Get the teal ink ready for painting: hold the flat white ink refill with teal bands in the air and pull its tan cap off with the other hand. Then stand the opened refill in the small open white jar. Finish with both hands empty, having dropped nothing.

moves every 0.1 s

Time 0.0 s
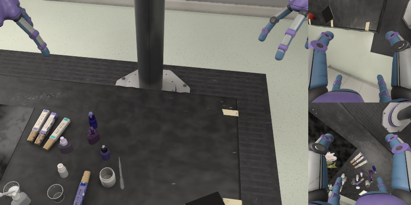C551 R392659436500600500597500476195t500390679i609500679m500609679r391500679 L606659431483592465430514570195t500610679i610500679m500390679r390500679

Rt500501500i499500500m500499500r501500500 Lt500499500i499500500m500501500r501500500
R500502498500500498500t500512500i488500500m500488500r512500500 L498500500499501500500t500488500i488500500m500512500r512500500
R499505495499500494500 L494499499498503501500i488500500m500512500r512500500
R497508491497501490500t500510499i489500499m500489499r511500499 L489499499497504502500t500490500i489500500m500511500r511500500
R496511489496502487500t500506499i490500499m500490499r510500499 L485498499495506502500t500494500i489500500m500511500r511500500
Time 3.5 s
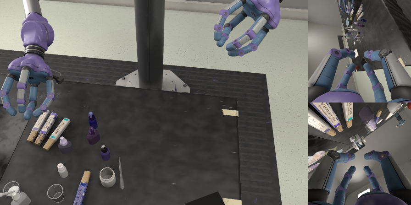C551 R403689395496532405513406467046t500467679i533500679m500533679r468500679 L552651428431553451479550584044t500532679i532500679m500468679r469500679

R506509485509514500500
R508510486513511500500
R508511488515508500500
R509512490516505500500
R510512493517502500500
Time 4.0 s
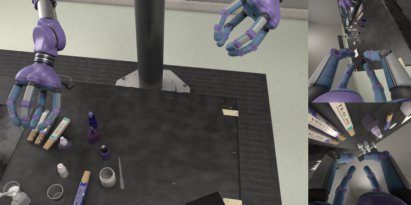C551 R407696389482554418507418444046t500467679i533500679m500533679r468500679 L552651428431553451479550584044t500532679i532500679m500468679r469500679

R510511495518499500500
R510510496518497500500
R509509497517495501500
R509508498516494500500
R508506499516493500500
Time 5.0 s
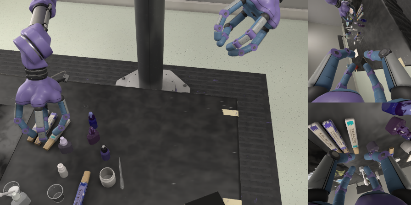C551 R415705389497592460525462411046t500467679i533500679m500533679r468500679 L552651428431553451479550584044t500532679i532500679m500468679r469500679

R499507499516493499500
R499508499516494499500
R499509500516495500500
R501510501516496500500
R503510503515497501500
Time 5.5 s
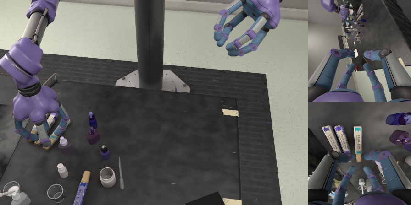C551 R415710390501599488534489407046t500467679i533500679m500533679r468500679 L552651428431553451479550584044t500532679i532500679m500468679r469500679

R504507504512498501500
R504505504509499501500
R502503503505499501500
hold
R501500500501500500500
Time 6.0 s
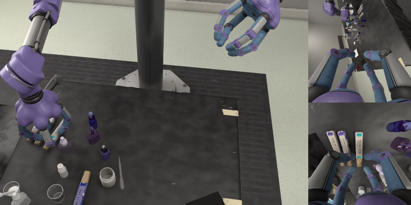C551 R416712392500600500536500407046t500467679i533500679m500533679r468500679 L552651428431553451479550584044t500532679i532500679m500468679r469500679

hold
hold
hold
R500501501
R500504501
R500505501
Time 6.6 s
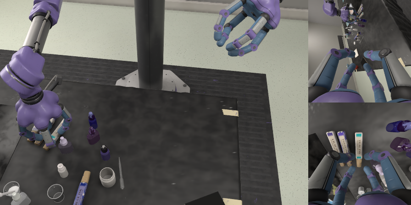C551 R416713392500600500536500407046t500467679i533500679m500533679r468500679 L552651428431553451479550584044t500532679i532500679m500468679r469500679

R500506501
R500506501
R500506501
R500505500
R500506500
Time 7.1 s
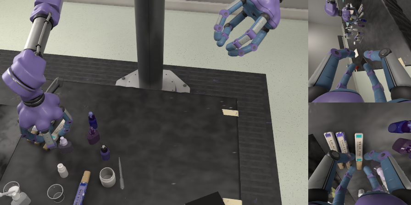C551 R416716392500600500536500407046t500467679i533500679m500533679r468500679 L552651428431553451479550584044t500532679i532500679m500468679r469500679

R500506500
R500506500
R500505500
R500505500
R500505500
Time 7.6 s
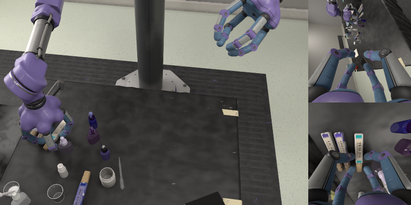C551 R416719392500600500536500407046t500467679i533500679m500533679r468500679 L552651428431553451479550584044t500532679i532500679m500468679r469500679

hold
hold
hold
R499501500t500505500i495500500m500495500r505500500
R499503500
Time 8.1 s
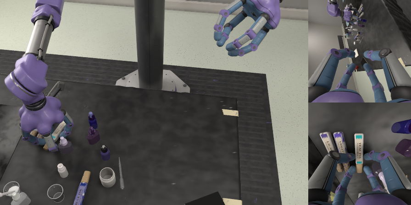C551 R416720392500600500536500407041t500470679i531500679m500531679r470500679 L552651428431553451479550584044t500532679i532500679m500468679r469500679

Rt500505500i495500500m500495500r505500500
Rt500501500i499500500m500495500r505500500
Rm500495500r505500500
Rm500494500r506500500
Rt500504498i495500498m500496498r504500498
Rt500509496i488500495m499491495r509501495
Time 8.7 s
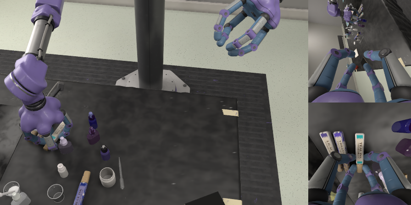C551 R416720392500600500536500407034t500472679i529500679m501525680r476499680 L552651428431553451479550584044t500532679i532500679m500468679r469500679

Rt500513494i482499491m499485491r515501491
Rt500512494i482498491m499484491r516501491
Rr515502492
Rt500510495i484495492m497486493r513503493
R500499500r512504493
R500495500i484494492
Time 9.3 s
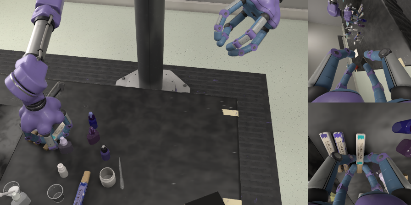C551 R416720392500600500536500407028t500475678i525503678m502522677r479498677 L552651428431553451479550584044t500532679i532500679m500468679r469500679

R500489500
R500480500i484493492r512505494
R501472500
R503464500
R506458500500500499500i484492492m496487493r512506494
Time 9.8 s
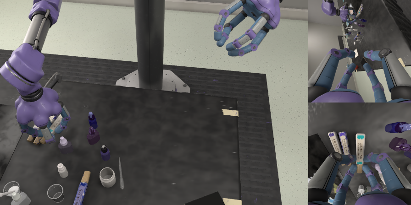C551 R417708392500600500536500407028t500475678i525503678m502522677r479498677 L552651428431553452479550584044t500532679i532500679m500468679r469500679

R509454501500502497500
R513453501501505494500
R519455502502508491500i484491492m495487493r512507494
R526459502502509489500
R534467503501509488500
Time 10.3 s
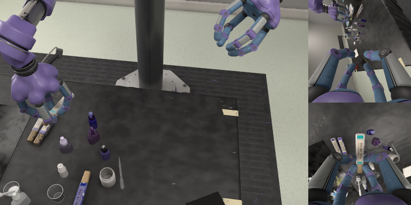C551 R426685393511599499526496404028t500475678i525502678m502522677r479499677 L552651428431553452479550584044t500532679i532500679m500468679r469500679

R541476504501510487500i484490492
R546486505501511486500
R548493505501511485500
R548498505502511485500
R547499505501511485500t501511495i484489492m494487494r512508494
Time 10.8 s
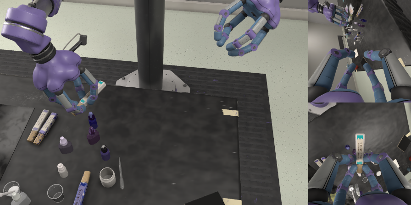C551 R450677395534594496506493400028t500475678i525502678m502522677r479499677 L552651428431553452479550584044t500532679i532500679m500468679r469500679

R547499505501511485500
R546501506501512485500 L499501500
R548502505501512485500 L495504497
R549502506500511486500 L491507494
R549502506500510487500 L486511490
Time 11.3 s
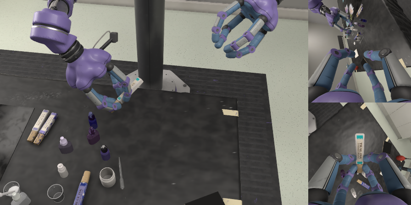C551 R476677398555582487483496402028t500474678i526501678m502522678r479499677 L550652427431553452479550584044t500532679i532500679m500468679r469500679

R549503506500510487500 L482514487
R549503505500509488500t501511494i484489491m493487493r511509494 L479515485
R548503506500508489500 L478516485
R544503505500507491500 L478517485
R538503504500505494500 L479517485
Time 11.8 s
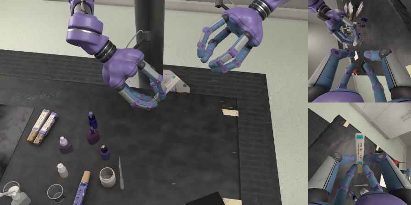C551 R502678400567570478467502406028t500474678i526501678m502522678r479499677 L539660419430553452479549584044t500532679i532500679m500468679r469500679

R529502503 L481515487
R521501503 L483513489
R510500502t501511494m492487493r511509494 L487509491
R503500500t501511494 L491506494
Rt501511494m491487493 L496503497
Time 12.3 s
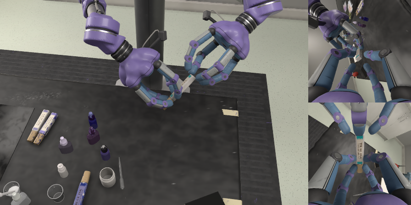C551 R511679401569569476465502406028t500474678i525501678m502522678r479499677 L531666413431553452479550584044t500532679i532500679m500468679r469500679

R500500500t501511494r511510494
Rt501511495
Rt501511495
Rt501511495 Lt500495500i495500500m500505500r505500500
Rt501511494 L497502498
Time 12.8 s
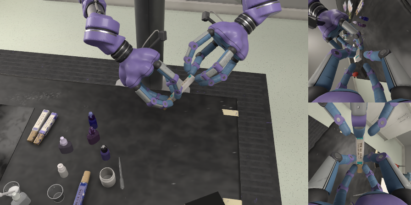C551 R511679401569569476465502406028t500474678i525501678m501522678r479499677 L531667413431553451479550584042t500531679i531500679m500469679r469500679

Rt501511494 L493504496500500499500t500495500i494500500m500506500r505500500
Rt501511494m491487493 L491504494501500498500t500495500i494500500m500506500r506500500
Rt502511495 L491504494t500495500i494500500m500506500r505500500
Rt502511495 L493503496501499499500t500495500i494500500m500506500r506500500
Rt502511495 L496502498500499499500t500495500i494500500m500506500r506500500
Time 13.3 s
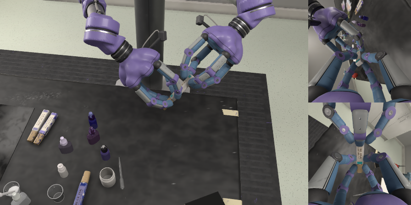C551 R511679401569569476465502406028t500474678i525501678m501522678r479499677 L527669411432555452480549585023t500521679i521500679m500478679r478500679

Rt502511494 L498501499t500495500i494500500m500506500r506500500
Rt502511494m490487493 Lt500499500i494500499m500502499r506500499
Rt502511494 Lt500500499i493500499r506500499
Rt502511495 Li494500499r501500499
Rt502511495 Lt500492497i492500495m500511495r509500495
Rt502511494 Lt500480489i475500482m500529482r527500482
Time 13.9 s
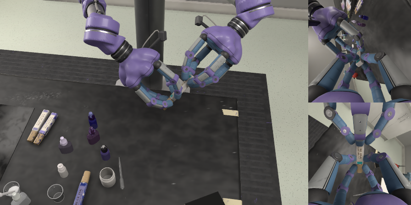C551 R511679401569569476465502406028t500474678i525502678m501522678r478499677 L526669410432556451480549585019t500519679i514500679m500481679r484500679

Rt502512494 Lt500475485i468500475m500536475r534500475
Rt502512494 Lm500535476r533500476
Rt502512494 Lt500478486i469500478r532500477
Rt502511494
Rt501509496i488492494m493490495r509507496
Rt500503499i496497499m497497499r503503499
Rt500499500i501500500m500501500r499500500
Rt500497500i503500500m500503500r497500500
Rt500496500i504499500m499504500r496501500
Ri503499500
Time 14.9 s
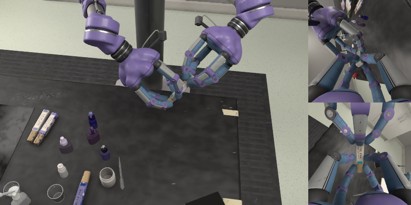C551 R511679401569569476465502406036t500470679i529502678m502526678r475499678 L526669410433556451480549585017t500518678i514500678m500481679r485500678

hold
Rm500503500r497500500
Ri501499500m499504500r496500500
R498499501t500499500r495501500
R496496502m499503501r496501501
R491493504499500501500 L500501501500501502500
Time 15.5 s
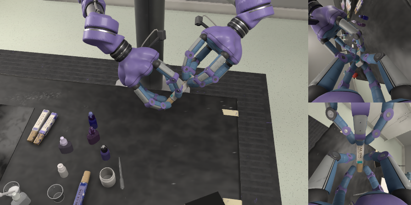C551 R511678402569569476465502406042t500469679i531501678m500531678r469500678 L526669410432556451480549585017t500518678i514500678m500481679r485500678

R486489505499499502500 L500502503499501504500
R481488507497494500500i501499500 L501504506498502508500
R479489507496488497500 L501505508497503510500
R479492506495485496500 L502507508497503512500t500476485i467500475m499536475r534500475
R479493505495484495500 L501506508497503513500
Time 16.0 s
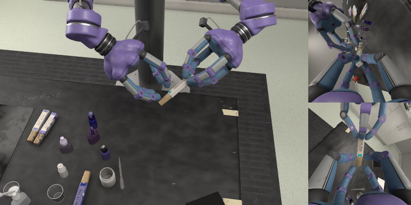C551 R501672405573566482479497402043t500469679i532500678m500531679r469500679 L526671413423543453476549584017t500518678i514500678m500481679r485500678

R480495504495484494500 L501507510497503513500t500475483i465500473m499538472r536500473
R481496503495484493500 L501507510496504513500m499538473
R483497503494484493500 L501507509496504513500
R485498503494484493500 L501507509496503513500t500472481i462500469m499542468r540500468
R488500503495485493500 L501507509497503513500
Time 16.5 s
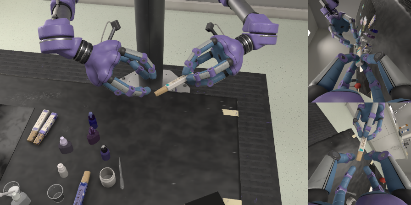C551 R492670408583556498507487401043t500468679i532500678m500531679r469500679 L526673418413521456470548582016t500517678i513500678m500481679r485500678

R490500502495485492500 L501507510497504514500
R493501503495485491500 L500507510496504514500
R495499504494486491500 L500508510496504514500
R499499507494486491500 L501508510496504514500
R502498508495486491500 L501507510496504514500
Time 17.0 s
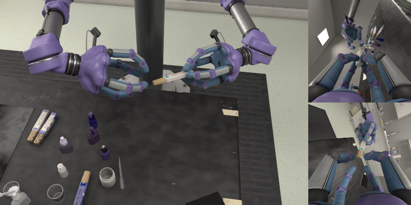C551 R489669411589542516530473408043t500469679i532500678m500531679r469500679 L527677424408495461463545582016t500517678i513500678m500481679r485500678

R505498510495487490500 L500507510496504515500
R508498512495488489500 L500507509497504514500
R509501509496490490500 L500505507498503510500
R509503505498493491500 L500502504499501505500
R510505504500496495500
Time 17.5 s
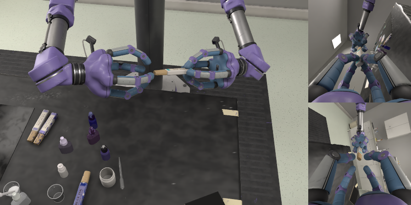C551 R493668416591527531540460418043t500469679i532500678m500531679r469500679 L527679428409474467459541581016t500517678i513500678m500481679r485500678

R511506504
R508503502
R503501500500500500500
R500500500
hold
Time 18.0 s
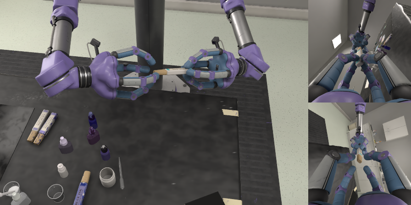C551 R496670417591526533541459418043t500469679i532500678m500531679r469500679 L527679428409474467459541581016t500517678i513500678m500481679r485500678

R500500500t500504500i496500500m500495500r504500500
R505501501
R509502503t500504500i496500500m500495500r505500500
R512503505t500504500i496500500m500495500r505500500
R512504505t500504500i496500500m500495500r505500500
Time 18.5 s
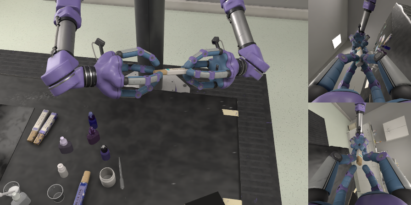C551 R500671418591526533541459418031t500474679i527500679m500525679r474500679 L527679428409474467459541581016t500517678i513500678m500481679r485500678

R509503503t500504500i496500500m500495500r505500500
R505502502t500504500i496500500m500494500r505500500
Rt500504500i496500500m500494500r505500500
R501500501t500504500i496500500m500494499r505500500
Rt500504500i495500500m500494499r505500500
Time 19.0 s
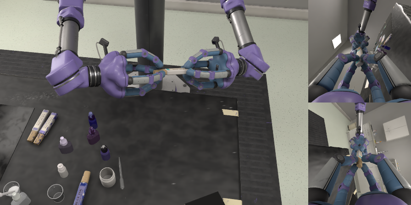C551 R502671419591526533541459418018t500480679i521500679m500518679r481500679 L527679428409474467459541582016t500517678i513500678m500481679r485500678

Rt500504500i495500500m500499499r505500500
Rt500499500i495500500r506500500
Ri495500500r501500499
Ri495500500
Rt500501500i499500500r502500499
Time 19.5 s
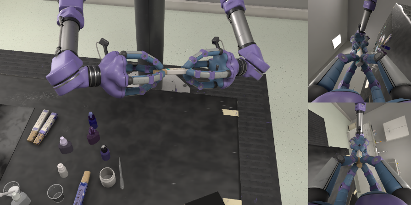C551 R502672419591526533541459418019t500480679i515500679m500518679r484500679 L527679428409474467459541582016t500517678i513500678m500481679r485500678

Rt500512494i484500490m500483491r519500490
Rt500520488i473500481m500472482r531500481
Rt500521487i470500478m500469479r533500477
Rt500522486i469500477m500469478r534500476
hold
L501501500
R499500499m499469478 Lt499473482
R498499499
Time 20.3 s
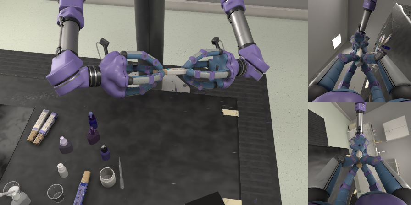C551 R502672419591526533541459418013t500483678i513500678m501516678r487500678 L527679428409474467459541582016t500517678i513500678m500481679r485500678

R497499499t500524484i466500473m499465474r537499471 L502501501t499470479i458500464m499546463r543500464
R495499498t500527481i462500469m499462470r541499467 L504501501t499470479
R494498497t500530478i459500464m499458465r544499462 L505502501500500500500t499470479
R492497497i459500465 L506502502t499470479
R493498498t500525483i465500472m499464472r539499469 L504501502
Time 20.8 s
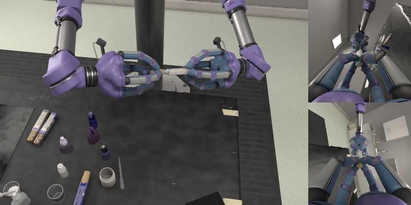C551 R499671418591526533541459418013t500483677i513500677m500515678r487501678 L528679429409474467459541581016t500517678i513500678m500481679r485500678

R493499498t500521487i471499478m499469478r534499475 L504501502
R494499498 L505501502
R494498498 L505501502
R494498498 L504501501
R495499498 L503501501
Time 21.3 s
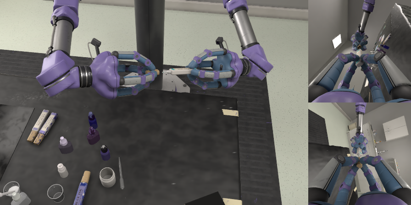C551 R496670417591526533541459418013t500483678i513500678m500516678r487500678 L531680430409474467459541581016t500517678i513500678m500481679r485500678

R496499498 L502501501
hold
L500500500
hold
hold
R497502495499500503500i471500479 L500500501498499500500
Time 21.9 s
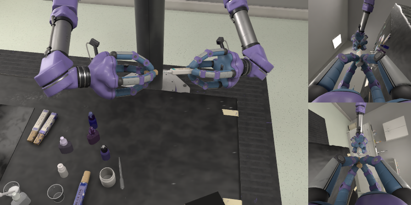C551 R495670417591526533541459418013t500483678i513500678m500516678r487500678 L531680430409474467459541581016t500517678i513500678m500481679r485500678

R495506489497499506500 L499500502495497499500
R497509485495498510500 L499501502493494498500
R501512485494498514500t500523485i469500477m499467476r536498473 L499501503492493498500
R504513485493499516500t500526483i465500473m499463472r540498468 L499501503491492498500
R505514485492499516500t500528480i461500469m499460468r543499464 L498501503490492498500
